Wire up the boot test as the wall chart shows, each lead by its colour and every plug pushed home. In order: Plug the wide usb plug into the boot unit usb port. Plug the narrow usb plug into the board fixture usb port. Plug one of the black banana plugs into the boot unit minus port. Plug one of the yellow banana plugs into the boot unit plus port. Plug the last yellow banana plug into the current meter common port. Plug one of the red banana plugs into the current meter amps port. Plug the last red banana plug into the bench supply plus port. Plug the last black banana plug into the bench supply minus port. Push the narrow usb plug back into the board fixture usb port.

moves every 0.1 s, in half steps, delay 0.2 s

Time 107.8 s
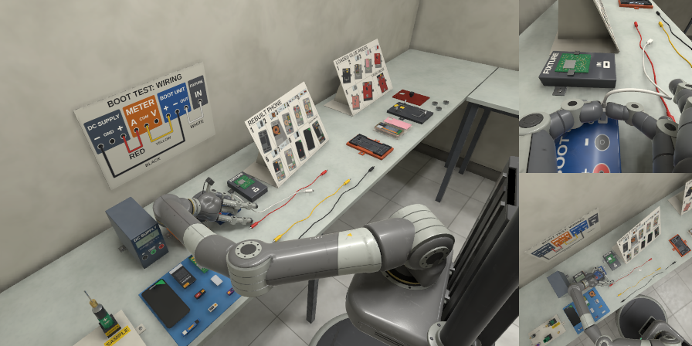C540 R460713469563548561569500428001t500484656i530594676m500509659r470594676e483658358

R502518500
R502512500
R502508500
R502504500
R502502500
hold
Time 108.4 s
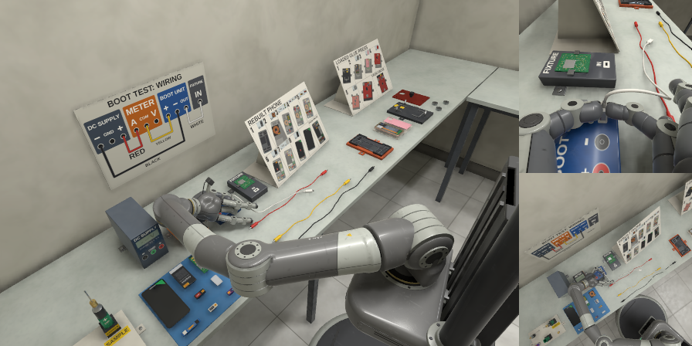C540 R460713469563548561569500428001t500484657i530594676m500509659r470594676e483658358

hold
Rt500510494m500482489
Rt500502499m500495498
R502504500t500499500m500501500
Rt500498500m500502500
Rt500497500m500503500
Rt500495500i500504498m500507500r500504498
Rt500489501i500515492m500514500r500517491
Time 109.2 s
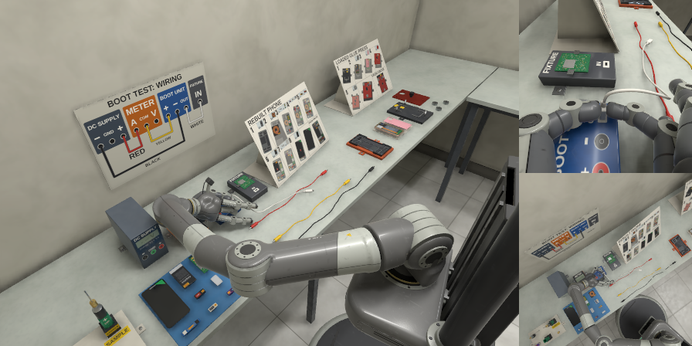C540 R460713469564548561569500428005t500482657i530594676m500511660r470594676e483658358

Ri500520489m500511500r500520489
R502502502t500496501i500520488r500517490
Ri500516488r500514490
R500500500t500502500i500511491r500511491
R495496495i500507494r500509493
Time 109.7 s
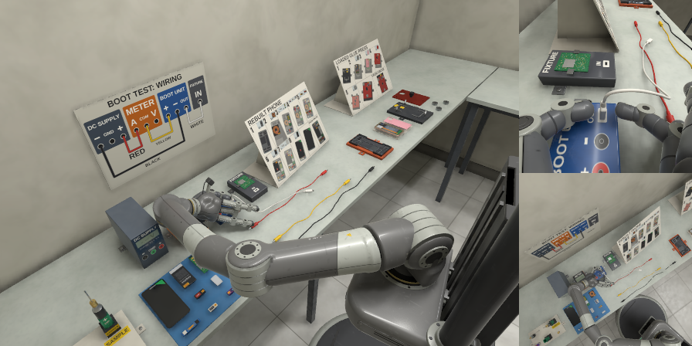C540 R460713469563548561569500428027t500473658i530615665m500523660r470613666e483658358

R488490489
R483482484i500502498r500503498
R481474482i500501499
R478466479
R478460479
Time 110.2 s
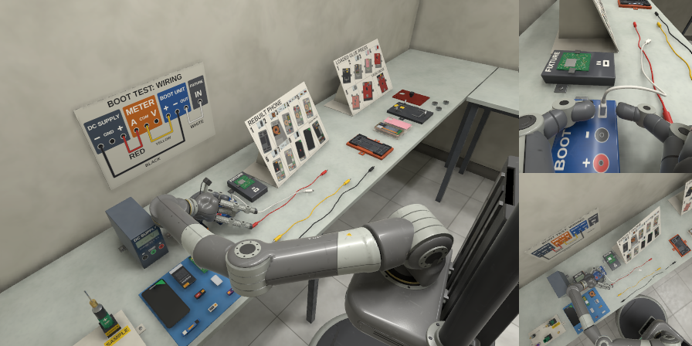C540 R457710466564548561569499428025t500475658i530624657m500523660r470625657e483656358

R481464482
R486474487
R493486495
hold
hold
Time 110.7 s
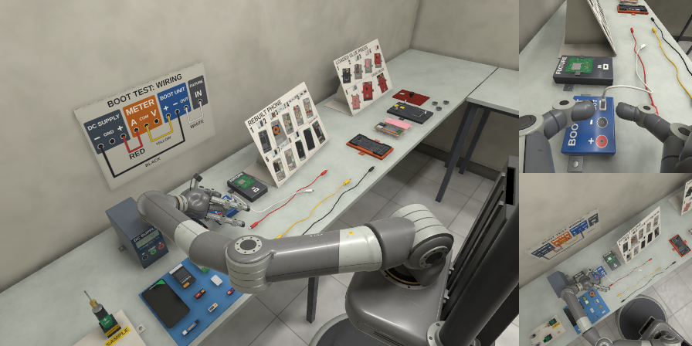C540 R452701462563548561569500428025t500475658i530624657m500524660r470625657e483652358

hold
R498494498
R495486493t500503499i500498502m500495498r500499501
R490476488500492500500t500502500i500501500m500498500r500500499
R489466486498482498500t500504499i500498502m500494498r500499501
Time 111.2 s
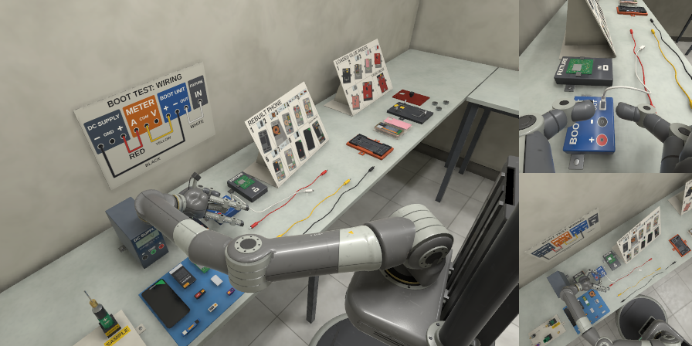C540 R452700461564548560569500428025t500475658i530624657m500523659r470625657e483652357

R495462483495470495500t500501500i500501499m500500501r500500499
R505464485489460494500t500503499i500498502m500495499r500501499
R515466487481454492500t500499501i500504496m500502502r500503497
R524470492473452491500i500504496r500505496
R533476498467454490500i500503497
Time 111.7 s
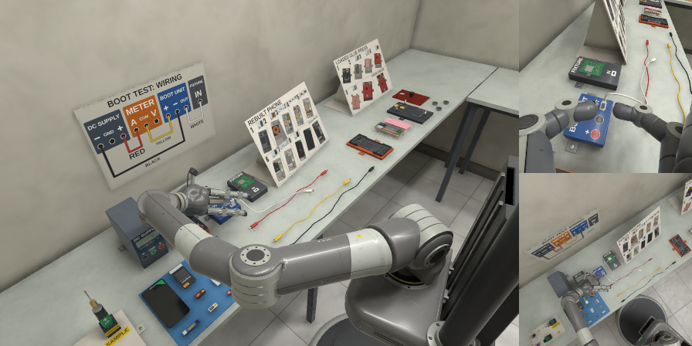C540 R451690457545551573588490453017t500478657i530622660m500518659r470621661e490639339

R536482501465456489500i500504497
R540486504463458489500m500501500r500501499e547382509
R544488506462462486500i500503497e547386532
R547490509460464486500i500501499
R551492512460464486500
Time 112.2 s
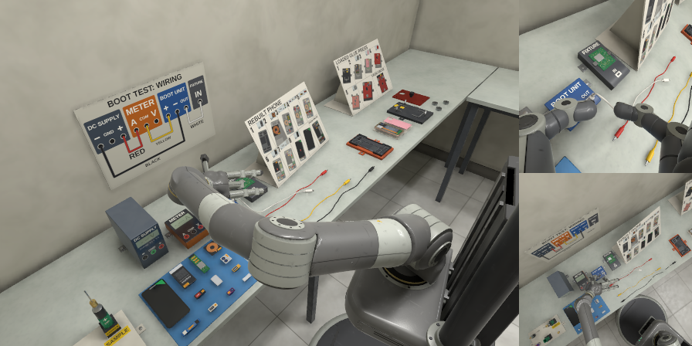C540 R461686458522572566596471499021t500477658i530625657m500521660r470625656e503607337

R554494515458466486500
R558498515456466485500
R561500520456464485500
R565500521458464486500
R571502522460464484500
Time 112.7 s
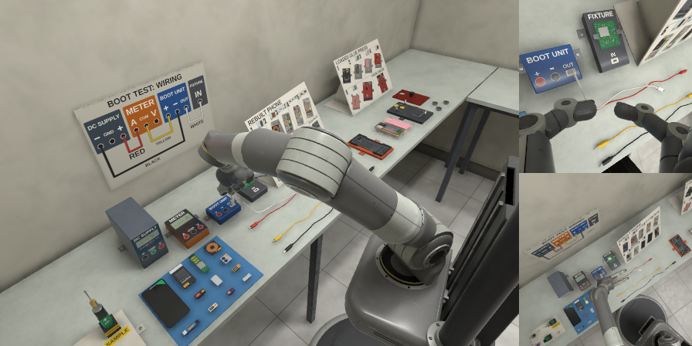C540 R476685461515591539583467545021t500476658i530625657m500521660r470625657e518580362

R573506522460462484500
R577510525460460484500
R583512526462458485500
R588514527464456485500
R594516530468454486500
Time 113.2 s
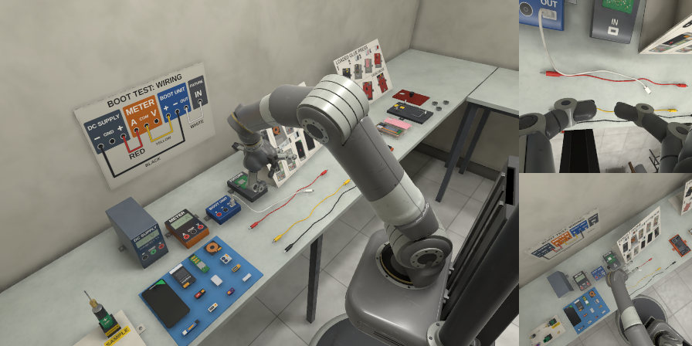C540 R498688467520597510554480582021t500476658i530625657m500521660r470625657e527574384

R600520532470452486500
R606524533472452486500
R608528533478452490500
R608532533483454493500
R589530525487464493500
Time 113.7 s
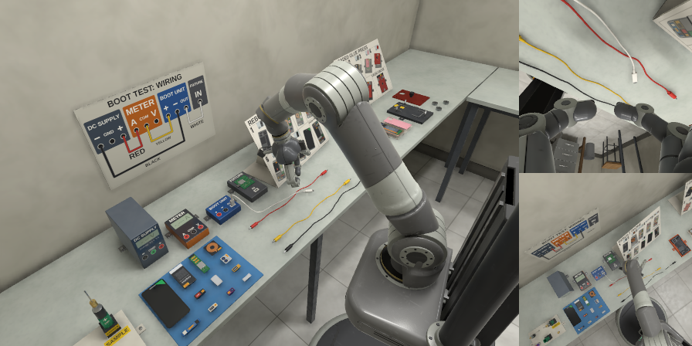C540 R526694476531595496509502600021t500476658i530625657m500521660r470625657e531575400

R566526519493476497500
R535526511498486498500
R512526502
R500520500500500500500
R500514500
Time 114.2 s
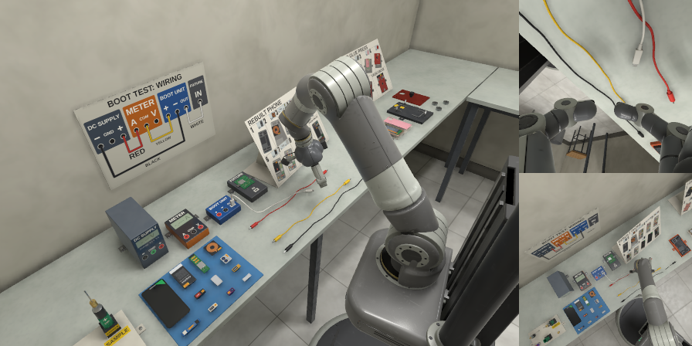C540 R542702480535594496488509599021t500476658i530625657m500521660r470625657e532576406

hold
R500502500
hold
hold
R500504492
R500508480
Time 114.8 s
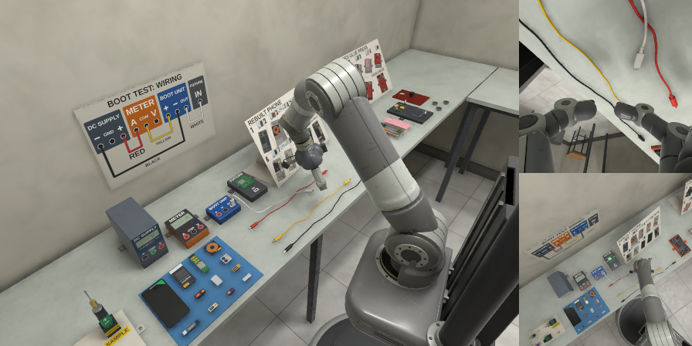C540 R542704480535594496488509599021t500476658i530625657m500521660r470625657e532577407

R503512466
R504512456
R504514448500502500500
R503516444
R502520445
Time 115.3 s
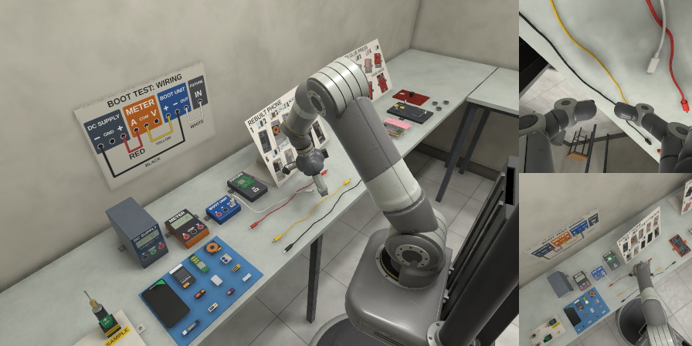C540 R542707472535594496488509599021t500476658i530625657m500521660r470625657e533574403

R503524454500502500500
R501530472
R502534490
R500530498
R502524498
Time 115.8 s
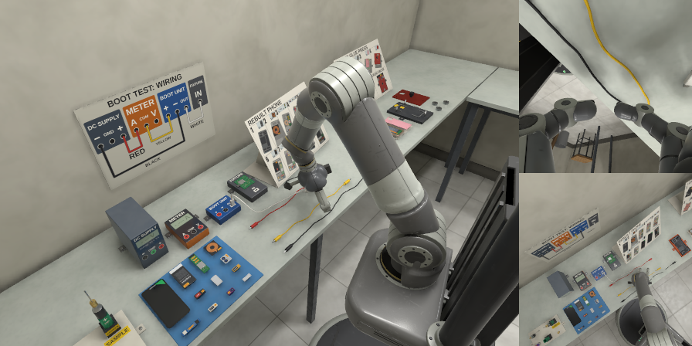C540 R543714460535594496489508599021t500476658i530625657m500521660r470625657e531575400

R506516501
R511508506
R520504512
R528502514i500499501
R532500514
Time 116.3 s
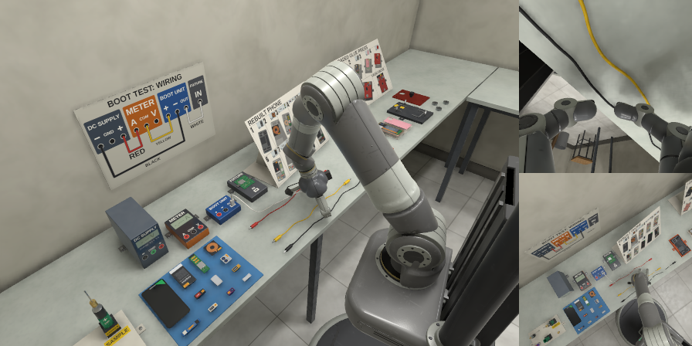C540 R545719461535594496489508599021t500476658i530626656m500521660r470625657e530576403

R531500516i500498502
R531500516
R530500516
R524494513
R515486509
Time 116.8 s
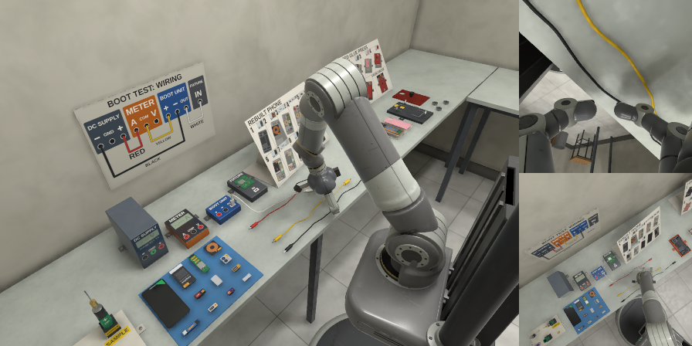C540 R553719465535594496489508599022t500476658i530625657m500521660r470625657e532577407

R507476503
R501470504
R490474520505498497500
R478484541509496494500
R472492552511496494500i500500499
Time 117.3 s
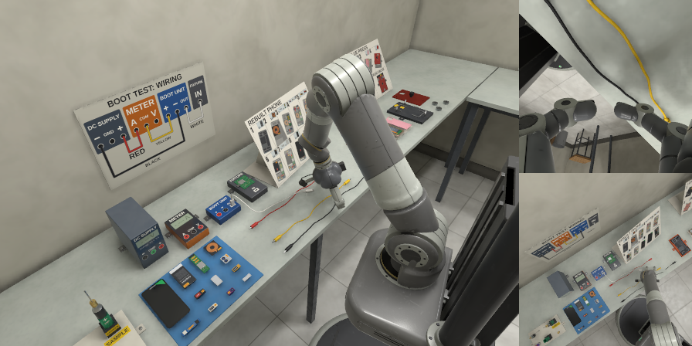C540 R556713468535594496489508599022t500476658i530624657m500521660r470625657e535574405

R471496557514496492500
R470498561516494493500i500501499
R465498563516494493500
R468498561514494492500
R471500557513494494500
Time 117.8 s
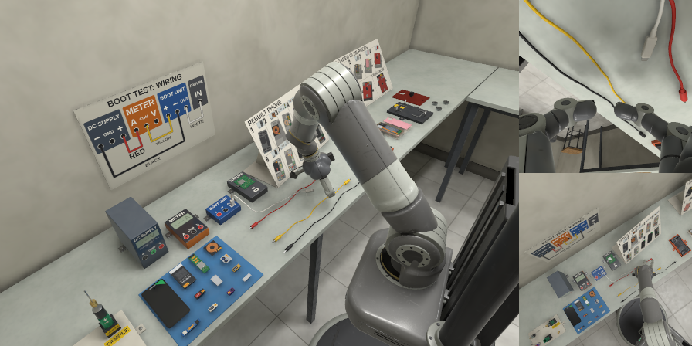C540 R548711484541591509485497599022t500476658i530625656m500521660r470625657e526581407

R477500544511496496500
R484500530509498498500
R493500515
R499500504502498500500
R500498500
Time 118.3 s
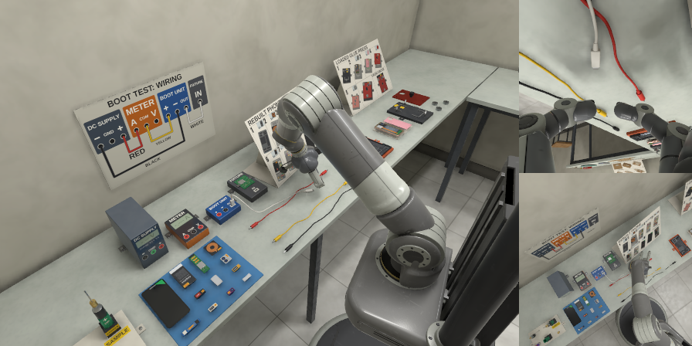C540 R542711496544588519482488598022t500476658i530625657m500521660r470625657e520586408

R500498500
R500502500
R494510497498502508500
R487516493497506518500
R483518491493508527500
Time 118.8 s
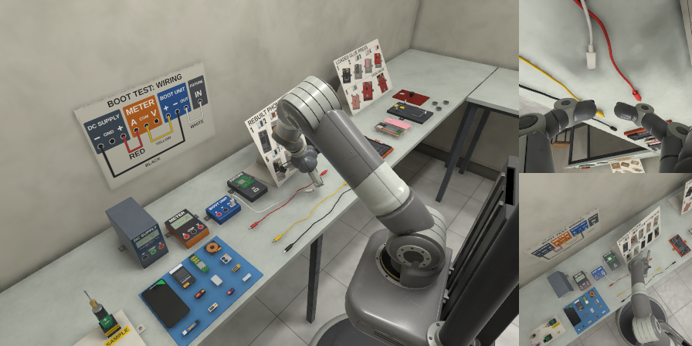C540 R541711496543588519481488597022t500476658i530625657m500521660r470625657e521586409

R480518488492510533500
R478516486491512535500
R476516485491512537500
R476520487493510537500
R480524488494510533500
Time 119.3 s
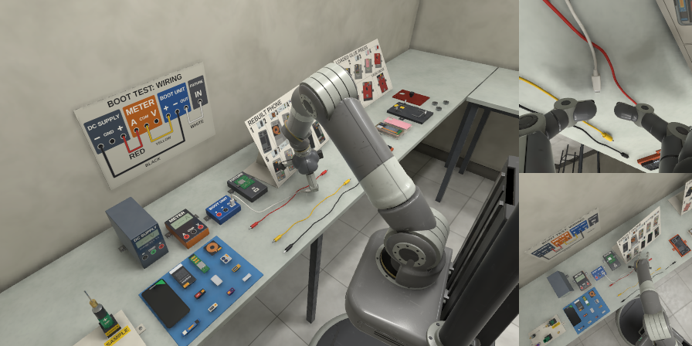C540 R535717493519598510494491599022t500476658i530625657m500521660r470625657e534580416

R487526493496506522500
R496526499
R500522498
R500514498
R500508498
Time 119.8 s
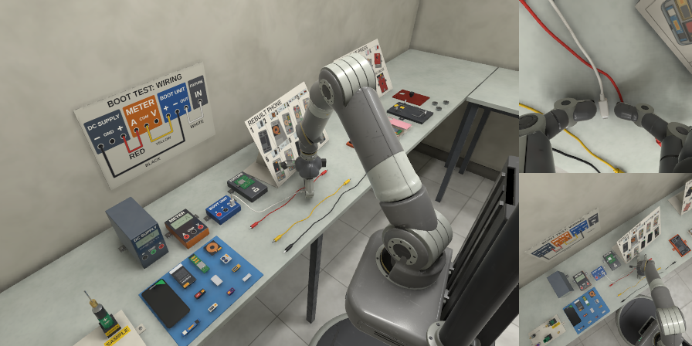C540 R531724491501600506500494600022t500476658i530625657m500521660r470625657e541580423

hold
hold
Rt500504501m500495500
hold
hold
Rt500503500m500495500
